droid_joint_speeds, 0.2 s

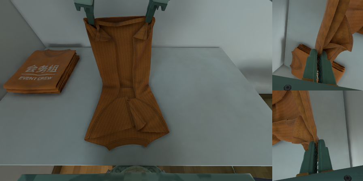R joints 122 16 -89 70 -115 98 110, 643 -48 315, 35 19 -92, 93 5 37, 4. L joints 125 24 -93 78 126 -121 8, 628 166 315, 34 20 -92, -93 -5 -36, 5. Torso joints 237. Base. Head 0 54. Camera 183 0 480, 58 0 -81, 0 -100 0

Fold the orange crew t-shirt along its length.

[0.01, 0.00, 0.00, 0.01, 0.00, 0.00, 0.01, 1.00, 0.01, 0.02, 0.00, 0.02, 0.00, 0.00, 0.01, 0.96, 0.000, 0.064, 0.004, 0.00, 0.00, 0.00]
